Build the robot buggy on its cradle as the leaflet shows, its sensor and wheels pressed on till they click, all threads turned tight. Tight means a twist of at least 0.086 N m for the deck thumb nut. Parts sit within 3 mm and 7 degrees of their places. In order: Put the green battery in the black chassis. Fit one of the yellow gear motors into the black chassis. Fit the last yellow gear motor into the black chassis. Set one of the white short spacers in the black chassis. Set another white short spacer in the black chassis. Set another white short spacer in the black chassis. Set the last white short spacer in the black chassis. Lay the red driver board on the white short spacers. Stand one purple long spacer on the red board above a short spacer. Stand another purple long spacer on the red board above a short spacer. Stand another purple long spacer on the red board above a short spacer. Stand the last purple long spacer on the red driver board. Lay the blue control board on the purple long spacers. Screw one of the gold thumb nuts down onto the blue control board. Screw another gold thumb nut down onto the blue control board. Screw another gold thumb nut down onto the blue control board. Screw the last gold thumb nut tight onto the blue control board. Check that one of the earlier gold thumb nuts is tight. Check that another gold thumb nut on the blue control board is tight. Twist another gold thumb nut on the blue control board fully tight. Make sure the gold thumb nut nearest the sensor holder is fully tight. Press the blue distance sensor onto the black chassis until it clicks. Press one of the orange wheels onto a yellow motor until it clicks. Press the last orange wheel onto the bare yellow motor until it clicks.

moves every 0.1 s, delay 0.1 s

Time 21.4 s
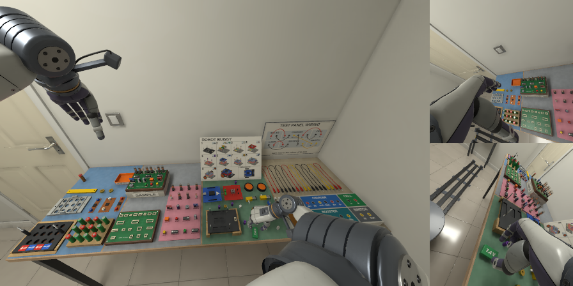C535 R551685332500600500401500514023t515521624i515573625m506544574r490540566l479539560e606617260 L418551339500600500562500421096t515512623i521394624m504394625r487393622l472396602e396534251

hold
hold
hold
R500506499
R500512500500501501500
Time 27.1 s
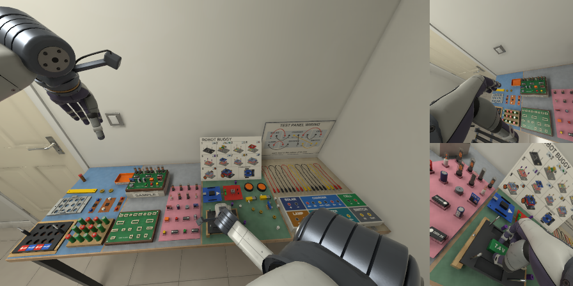C535 R507687343500600501492499600012t514529624i515567625m507545562r490543555l478542550e570640261 L418551339500600500562500421096t515512623i521394624m504394625r487393622l472396602e396534251

Rt500497500i500503500
Ri500502500
Ri500500499
Ri500499500
Rt500499500
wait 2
R500486500
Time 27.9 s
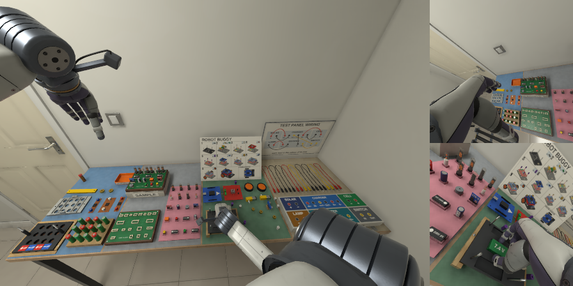C535 R507687343500600501492499600016t514526624i515568625m507545562r490543555l478542550e570640261 L418551339500600500562500421096t515512623i521394624m504394625r487393622l472396602e396534251

R501471501t500501500i500499500
R505460504t501499500i500499500m500499503r500498502l500499502
R510460508i500501500m500498507r500499504l500499503
R522473516499499500500m500499509r500498507l501498506
R533489524499498500500l501499503
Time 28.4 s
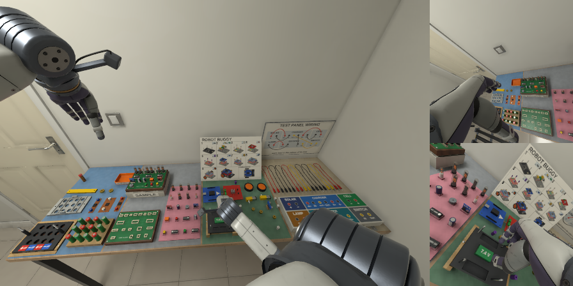C535 R511670347500600501491499600016t515525624i515569625m507543569r490542560l478540554e573639266 L418551339500600500562500421096t515512623i521394624m504394625r487393622l472396602e396534251

R540504528500498500500m499500504r500500504e531487515
R544512531500498500500r500500502l500500502e532485514
R545515532500497500500m500500502r500500502
R545515533500497500500r500500502
R544515532500498500500r500500502l501500502
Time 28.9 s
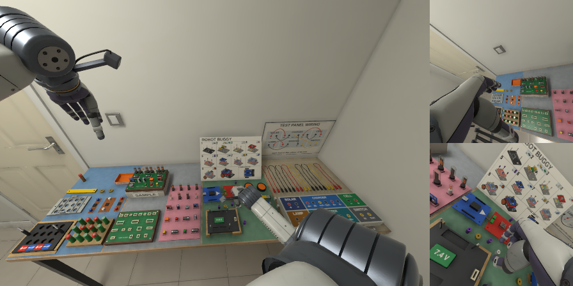C535 R533675363500600500487500599017t515525624i515570625m506543573r490541565l478540557e588632273 L418551339500600500562500421096t515512623i521394624m504394625r487393622l472396602e396534251

R544515531500498500500r500499501
R542515530501498500500r500499501
R540516529501498499500l500499501
R530516521
R518515513500499500500
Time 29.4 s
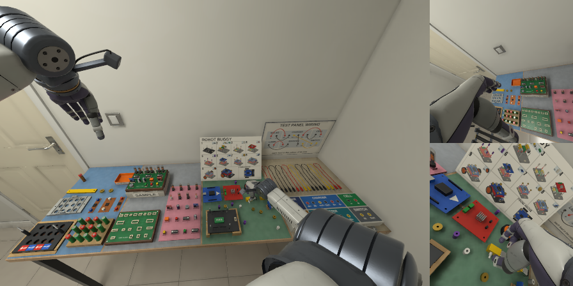C535 R553683378500600500483500599017t515525624i515570625m507543574r490540566l478539560e596625281 L418551339500600500562500421096t515512623i521394624m504394625r487393622l472396602e396534251

R508510505
R502503502
hold
hold
hold
R501506500500499500500
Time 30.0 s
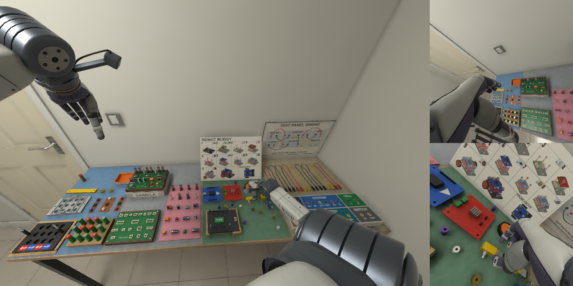C535 R555686379500600500483500598017t515525624i515570625m507543574r490540566l478539560e596624282 L418551339500600500562500421096t515512623i521394624m504394625r487393622l472396602e396534251

R501512500501498500500
R501516500
R500515500t500504500i500495500
R500510500
R500506500t500504500i500495500
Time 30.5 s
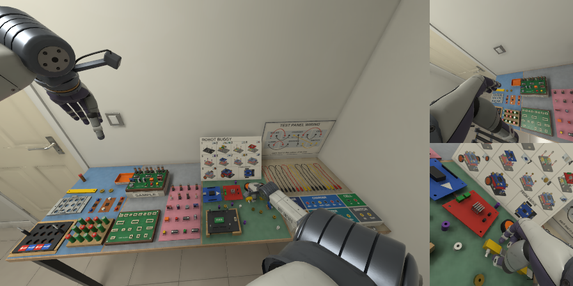C535 R555692379500600501481499598012t515528624i515566625m507543574r490540566l478539560e595626282 L418551339500600500562500421096t515512623i521394624m504394625r487393622l472396602e396534251

Rt500503500i500495500
Rt500503500i500495500
Rt500503500i501495500
Rt500499500i500498500
Rt500504499i501495498r500500499l501500499
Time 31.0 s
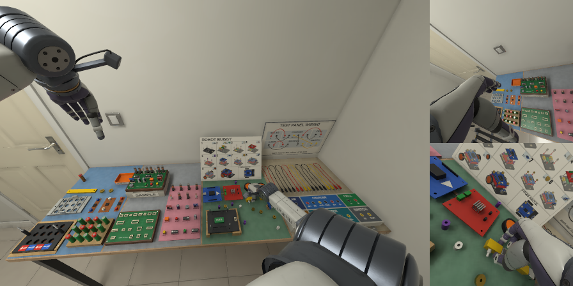C535 R555693379500600501481499598008t515530624i516561626m507543574r490540566l478539560e594626282 L418551339500600500562500421096t515512623i521394624m504394625r487393622l472396602e396534251

Rt500509498i501491497m500500497r500500497l501501498
Rt501512497i502490497l501500497
R500492500m500500497r500500497l501500497
R500477500t501512497i501489497m500500497r500500497l501500497
R495463495m500500497r500500497
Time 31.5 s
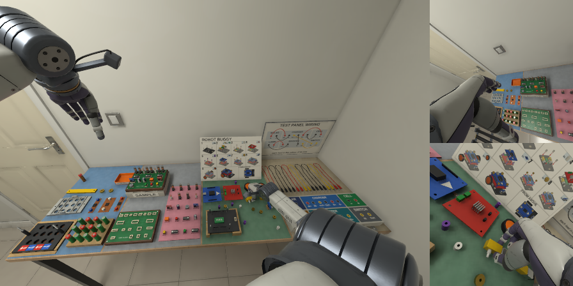C535 R555689379500600501481499598006t515531624i516560626m507543570r490540562l479539556e596625282 L418551339500600500562500421096t515512623i521394624m504394625r487393622l472396602e396534251

R486458487499501500500m500500497r500500497l500500498
R476462477
R466473469500502500500i502489496m500500497r500501497l500500498
R460483463500503500500e488512481
R458489461500503500500t502511497m500500497r500501498l500501498
